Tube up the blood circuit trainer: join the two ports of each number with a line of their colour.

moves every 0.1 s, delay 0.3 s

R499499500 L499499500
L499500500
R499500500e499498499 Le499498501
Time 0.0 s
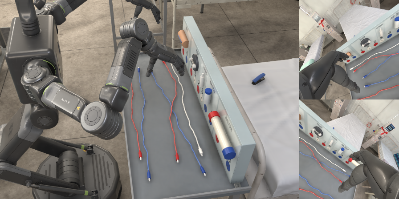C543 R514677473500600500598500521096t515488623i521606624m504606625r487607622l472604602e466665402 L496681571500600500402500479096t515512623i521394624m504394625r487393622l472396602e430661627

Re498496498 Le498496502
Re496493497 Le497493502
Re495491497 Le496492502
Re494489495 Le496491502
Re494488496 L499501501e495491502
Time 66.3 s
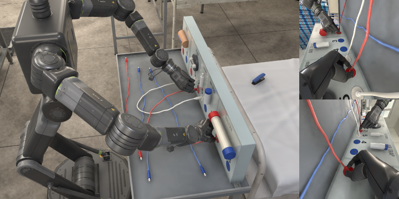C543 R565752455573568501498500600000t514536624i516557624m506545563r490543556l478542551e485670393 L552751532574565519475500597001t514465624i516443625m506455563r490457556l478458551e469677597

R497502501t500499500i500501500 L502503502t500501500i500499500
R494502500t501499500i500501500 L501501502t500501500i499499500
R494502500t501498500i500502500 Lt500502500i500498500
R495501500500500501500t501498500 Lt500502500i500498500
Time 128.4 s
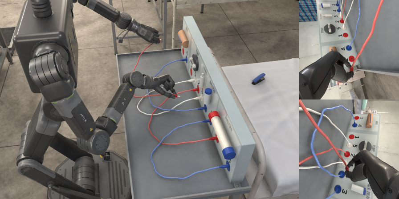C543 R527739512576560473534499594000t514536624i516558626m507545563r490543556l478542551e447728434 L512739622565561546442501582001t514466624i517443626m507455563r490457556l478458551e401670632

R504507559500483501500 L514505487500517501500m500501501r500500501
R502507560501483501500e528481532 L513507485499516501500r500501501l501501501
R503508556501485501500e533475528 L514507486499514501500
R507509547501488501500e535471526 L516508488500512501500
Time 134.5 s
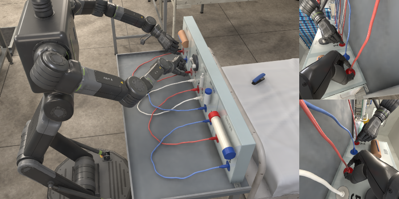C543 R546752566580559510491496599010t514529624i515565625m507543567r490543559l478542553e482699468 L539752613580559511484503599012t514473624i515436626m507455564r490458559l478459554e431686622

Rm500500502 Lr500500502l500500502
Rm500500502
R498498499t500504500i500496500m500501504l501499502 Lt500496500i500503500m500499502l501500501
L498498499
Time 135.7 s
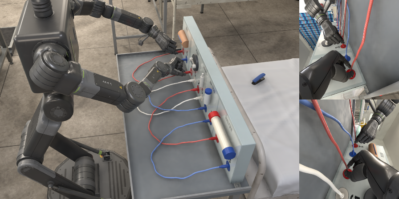C543 R544752566582556515486494599001t515535624i516558625m506544574r490540566l478539560e481702465 L537752613582556509486506599001t515464624i516440625m506457574r490460566l479461560e429687622

R502499499t501510497i502490497m500500498r500500498l501500498 L502498499t500493498i501507498m500500499r500500499l500500499
R506498498t501516495i502486494m500500497r500500497 L505497499t501487495i502513495m500500497r500500497l500500497
R507497498t501516495i502485494l501500497 L507496499t502485494i503516494
Rm500500497r500500497l501500497 Lt501485495m500500497r500500497
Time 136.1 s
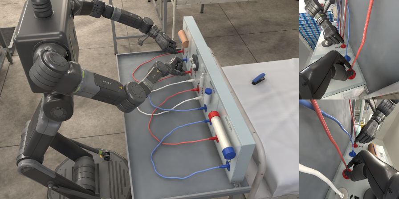C543 R543752566582556515486494599000t515535625i516555626m506544574r490540566l478539560e481702465 L537752613582556509486506599000t515462625i516442626m506457574r490460566l479461560e429687622

R508498498m500500497r500500497 L506498500m500500497r500500497l501500498
R511500498m500500497r500500497l500500498 L509499500m500500497l501499498
R513500497m500500497r500500497l500500498 L511498500m500500497r500500497l501499498
R514500497 L512498499m500500497r500500497l500500498
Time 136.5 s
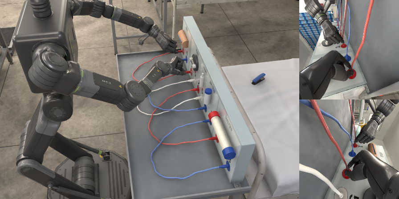C543 R544752566582556515486494599000t516537624i516554625m506544571r490540563l479539557e482701466 L537751613582556509486506599000t516461624i517444625m506457571r490460563l479461557e430687622

R515499496m500500497r500501497l500501498 L512497500
R518499495 L515497500m500500497r500499497l500500498
R518500495m500500497l500501498 L515498500
R518500495 Lt499488496i501512496m500500497l500499498
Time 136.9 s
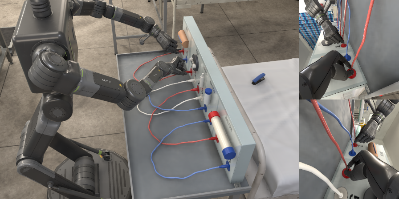C543 R545752566581556516485494599000t517537625i516554625m506544568r491540559l479539554e482700467 L538751613582556508486506599000t517461624i517444625m506456568r490460560l479460554e431687621

Rm500501497r499501499l500501499 Lt498493498i500507498m500499499r499498499l500499499
Lm500499501r499499501l500499501
hold
R516500494i502487495r500501499 L512499500m500500502l500500502
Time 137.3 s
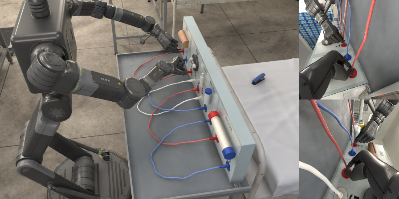C543 R546751566581556516485494599000t518537625i516554625m506544565r491541557l479540552e482699468 L539750613582557508486506599000t518461625i517445625m506456565r490459557l479460552e433687620

R511501494t498508496i501494497m500500502r500500501l500500501 L507498499t498498498i500501499m500500502r500500502l501501502
R506501493t497495499i500508500m500498507r500499504l501499505 L503498499t497509499i499490500m500500502r500500504l501502503
R502501493t497485500i499517500m500499507r500498508l500499504 L500498499t497516500i498483501m500502505r500501504l501503504
R499500493t497483501i498518501m500499508r500499507l501498506 L497497498t497517500i498482500m500500504r500500504
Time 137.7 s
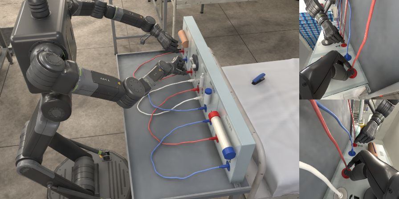C543 R546751566581556516485494599000t518537625i516554625m506545563r490542556l478541551e483699468 L539750613582557508486506599000t518462625i517445625m506455566r490458558l478459553e434687620

R496498495i498515500m500500505l500499504 L493495498i499490500r500500502l500501502
R490494498t499495500i499506500m500499504r500500502l501499503 L490492499t500504500m500500502r500500502l500500501
R486488498t500499500i500501500m500500502r500500502 L486488498m500501503l500499501
R483485497i500498500r500500501 L483485497r500500502
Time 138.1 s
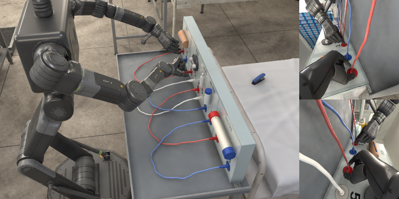C543 R547752564582556514486494599016t515526624i516569625m506544570r490540563l478540556e482701465 L540750613582556508486506599016t515475624i515430626m506457570r490459563l479462557e432687621

R480480495 L480481497m500500502r500501501l500499501
R478477492i500498500e507496482 L477477499i500501500r500501501
R474470489e509494479 L472471501
R471465487e509494478 L468466503
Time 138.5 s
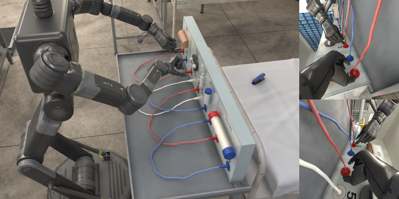C543 R542749564582555515486494599024t515521624i515574626m506543574r490540566l479539559e483702461 L535746613582556509486506599022t515479624i515427625m506457573r490459565l479461559e426683625

R469463485 L466463504
R470462484 L465463505
R471463485 L467464504
R473466486 L470467504
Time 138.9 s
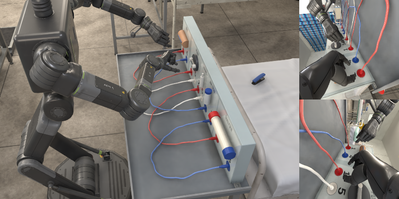C543 R532738560582556515486494599023t515521625i515573626m506544574r490540566l479539559e486701453 L525736613582556509486505599022t515479624i515427625m506457574r490460566l478461559e414674630

R479473489 L477474503
R487482492 L484483502
R494491496 L492491500
hold
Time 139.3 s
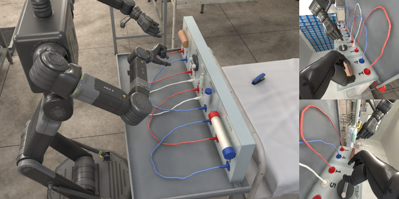C543 R520724555582555515486494599023t515521625i515573626m506544574r490540566l479539559e488699445 L511722615582556509486505599022t515479624i515427625m506457574r490460566l478461559e402659634

hold
hold
hold
hold
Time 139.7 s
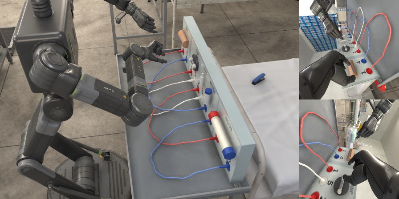C543 R517719553582555515486494599023t515521625i515573626m506544574r490540566l479539559e489698444 L507718616582556509486506599022t515479624i515428625m506457574r490460566l478461559e398653634

hold
hold
hold
hold
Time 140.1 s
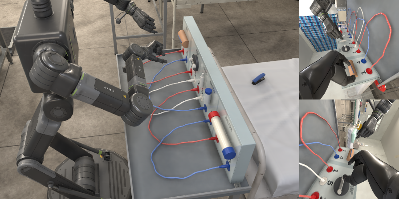C543 R517719553582555515486494599023t515521625i515573626m506544574r490540566l479539559e489698444 L507718616582556509486506599022t515479624i515428625m506457574r490460566l478461559e399653634

hold
hold
hold
hold
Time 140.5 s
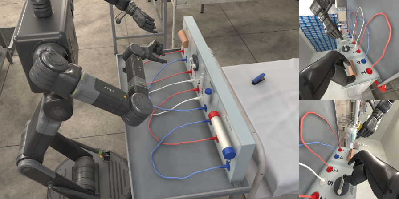C543 R517719553582555515486494599023t515521625i515573626m506544574r490540566l479539559e489698444 L507718616582556509486506599022t515479624i515428625m506457574r490460566l478461559e399653634

done
